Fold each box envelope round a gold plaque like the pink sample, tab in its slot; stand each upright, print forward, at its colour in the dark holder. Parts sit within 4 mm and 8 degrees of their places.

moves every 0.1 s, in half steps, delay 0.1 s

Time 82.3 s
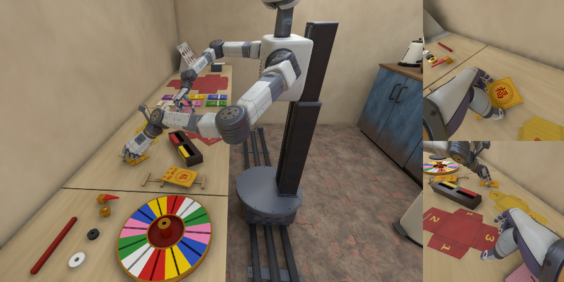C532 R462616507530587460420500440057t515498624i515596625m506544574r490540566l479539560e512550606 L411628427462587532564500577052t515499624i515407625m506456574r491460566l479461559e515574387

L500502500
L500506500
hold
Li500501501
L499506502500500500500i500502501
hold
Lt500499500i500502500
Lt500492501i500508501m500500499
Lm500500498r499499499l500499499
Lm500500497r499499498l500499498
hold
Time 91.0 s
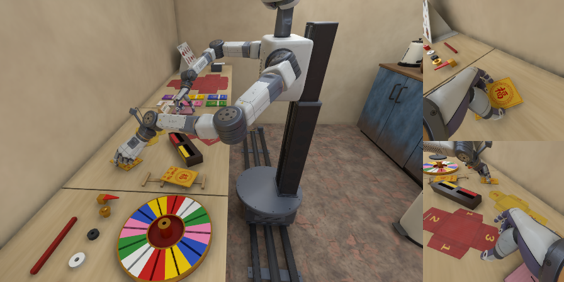C532 R462616507530587460420500440057t515498624i515596625m506544574r490540566l479539560e512550606 L405628419459587528557500582046t515495623i515413622m506456574r490460566l479461559e513576389

Lt499495493i500499502
L498504499t499495500i500506501
Lt500491501i501513500m500500497r500500497l500500498
Lt500485501i501519497l501500497
Lt501483499i501517498m500500497r500500497
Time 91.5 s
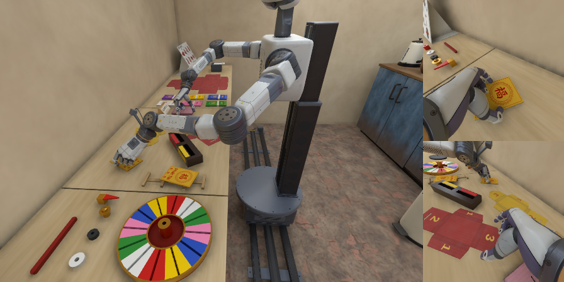C532 R462616507530587460420500440057t515498624i515596625m506544574r490540566l479539560e512550606 L405629418459587528557500582044t515494618i515413620m506456573r490460565l478461558e513576390

Lt500482498m500500497r500500497l501499497
Lt500484498m500500497r500500497
Lm500500497l500500498
L500506500i501518498m500500497r500500497l500500498
hold
Lt499485497m500500497r500499497l500499498
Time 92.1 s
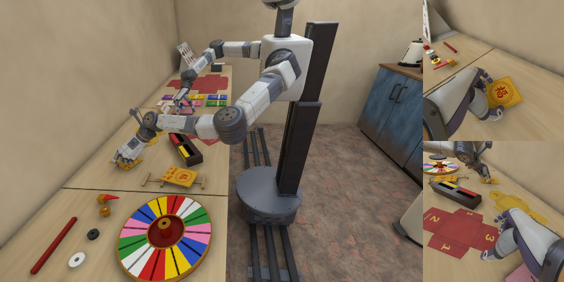C532 R462616507530587460420500440057t515498624i515596625m506544574r490540566l479539560e512550606 L405629419459587529557500582042t517491620i515411620m506456567r490460560l479460554e513576389

L500504500
L498500499m500500497l500499498
L498498499t498486496m500499498r500499499
L498494499
L499490502
L499482502t498488496m500500499r499499499l500499500
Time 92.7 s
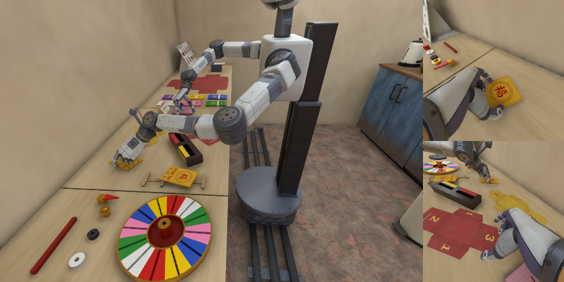C532 R462616507530587460420500440057t515498624i515596625m506544574r490540566l479539560e512550606 L405628419459587529557500582042t517489620i515410620m506455563r490459557l478459551e513576389

L500476500
L500468500e500482493
L500460500e498478492
L500464500
L501480498
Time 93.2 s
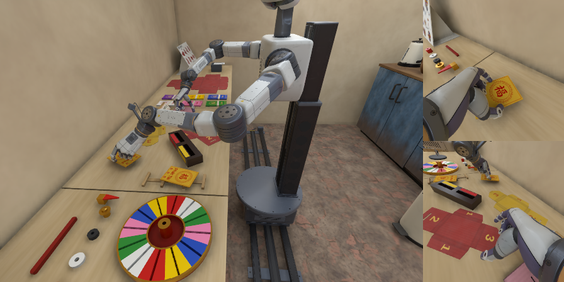C532 R462616507530587460420500440057t515498624i515596625m506544574r490540566l479539560e512550606 L405621419459587529557500582041t517488620i515409620m506455563r490458556l478458551e513572388

Lt497489496i502522498r500499499
hold
hold
L517482515
L535466531500502500500
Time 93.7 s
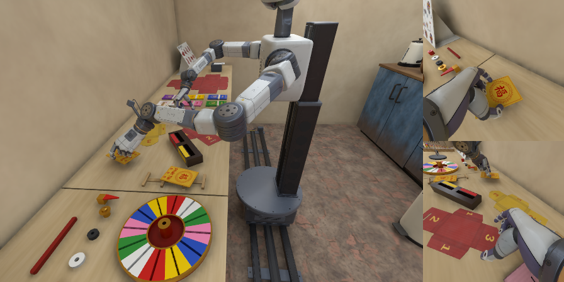C532 R462616507530587460420500440057t515498624i515596625m506544574r490540566l479539560e512550606 L405619419459587529557500582041t516488620i515409620m506455563r490457556l478458551e513572387

L559460549499506502500
L573470560500510500500
L584484569500512500500
L583494571500512500500e521496482
L585500572501512498500e515498488
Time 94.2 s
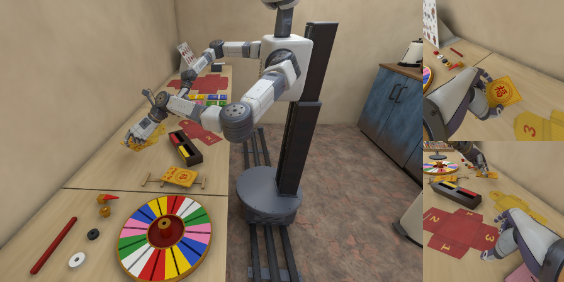C532 R462616507530587460420500440057t515498624i515596625m506544574r490540566l479539560e512550606 L419612431460586531561500579041t516488620i515409620m506455563r490457556l478458551e518570383

L583500571501512498500e510498492
L585502572501512498500
L585500572500512500500
L585502572501512498500
L585502572501512498500
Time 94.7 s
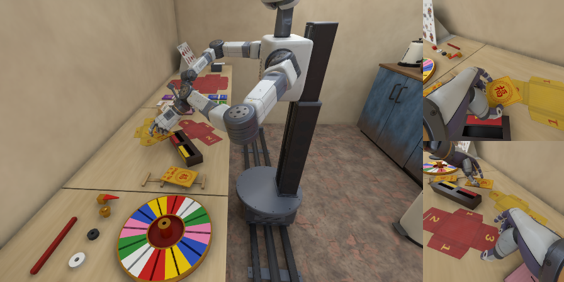C532 R462616507530587460420500440057t515498624i515596625m506544574r490540566l479539560e512550606 L443612451464586535570500572041t516488620i515409620m506455563r490457556l478458551e520572381

L583502571500512500500
L584502574500512500500
L582506572500512500500e477524533
L583514571501512498500e477528537
L577532565499512497500e480536539
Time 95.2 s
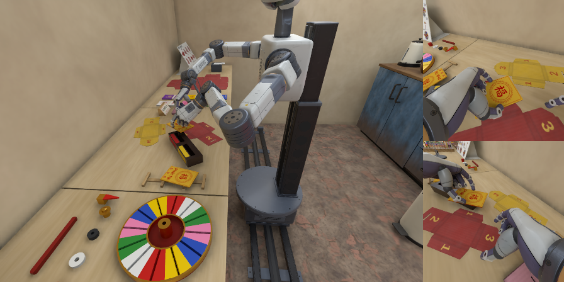C532 R462616507530587460420500440057t515498624i515596625m506544574r490540566l479539560e512550606 L462612468467586538576500565041t516488620i515409620m506455563r490457556l478458551e518577386

L569548560499510497500e487546539
L552554544500508500500e496542528
L532548527500506500500
L516530512500506500500
hold
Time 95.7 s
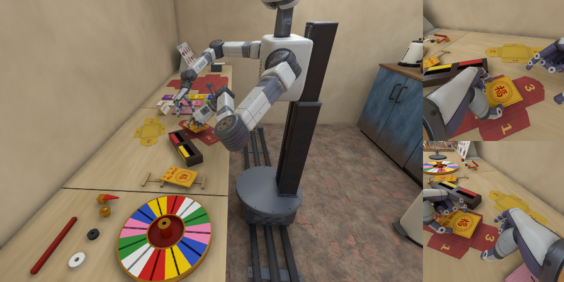C532 R462616507530587460420500440057t515498624i515596625m506544574r490540566l479539560e512550606 L478624481471587540581500559041t516488620i515409620m506455563r490457556l478458551e515587394

hold
hold
hold
hold
L503508502503498499500
L505514503506498499500
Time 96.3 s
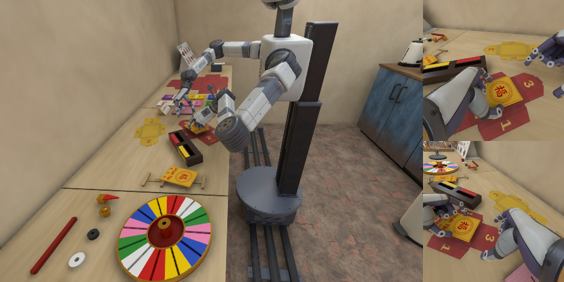C532 R462616507530587460420500440057t515498624i515596625m506544574r490540566l479539560e512550606 L478624481471587541581500558041t516488620i515409620m506455563r490457556l478458551e516587394

L505516503
L502514501
L502510501
L500506500
L500504500
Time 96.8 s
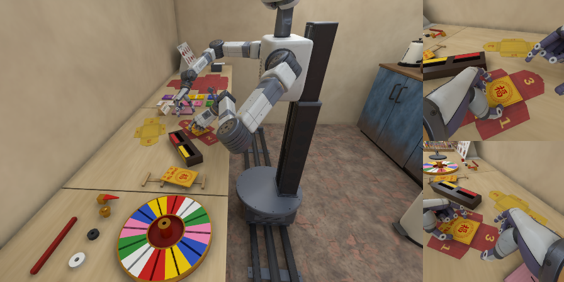C532 R462616507530587460420500440057t515498624i515596625m506544574r490540566l479539560e512550606 L479628482471586543581498559041t516488620i515409620m506455563r490457556l478458551e517589394

L500502500
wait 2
L500498500t500494499i501511500
L500496500t501500500i499500500
L500492500t500502503i500497504
L500492500t500503504
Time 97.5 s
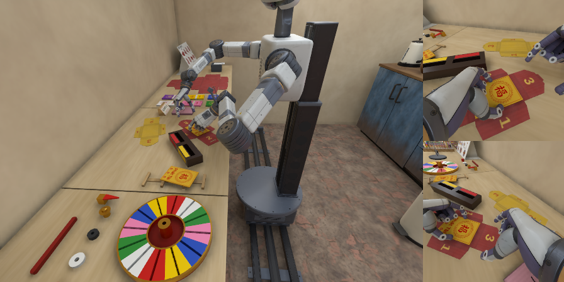C532 R462616507530587460420500440057t515498624i515596625m506544574r490540566l479539560e512550606 L479627482471586543581498559041t516489620i515409620m506455563r490457556l478458551e517589394

L500488500t498504503i501495504m500500502r500501501l500501501
L500486500t501506502i500499502m500501506r500501502l500500503
L500478500t501506500i500501501m500500507r500502506l500501504
L500476500t501506500m500500506r500501504l501502506
L500482500t499504500i500502500m500500506r500503504
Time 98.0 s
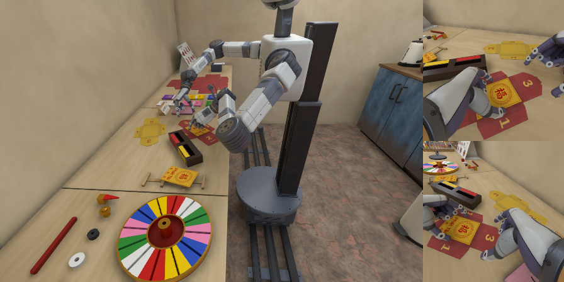C532 R462616507530587460420500440057t515498624i515596625m506544574r490540566l479539560e512550606 L479623482471586543581498559050t517496624i515405625m506456568r490459560l478459554e516588394

Lr500502503l501500502
Li500501500r500501503l500500502
Lm500500502
Lr500500502
R500492500 L500486500r500500502
R500478500 L500460500r500499501l501501501e485482502
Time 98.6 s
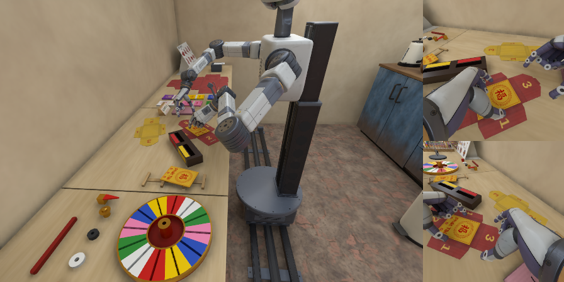C532 R462616507530587460420500440057t515498624i515596625m506544574r490540566l479539560e512550606 L479621482471586543581498559053t515499624i515407625m506456574r490461565l478460559e516587394

R500466500 L500440500r500499501e478474505
R500462500 L500434500e477474507
R500470500 L500448500e483480508
R500484500 L500472500
L500492500
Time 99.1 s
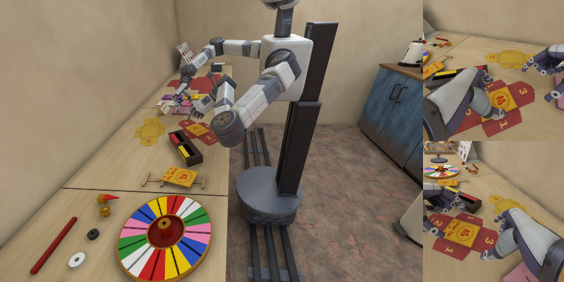C532 R462608507530587460420500440057t515498624i515596625m506544574r490540566l479539560e512546606 L479608482471586543581498559053t515499624i515407625m506456575r490460566l479461560e511582395

hold
hold
B500499503
B500495510
B500490521
B500485533
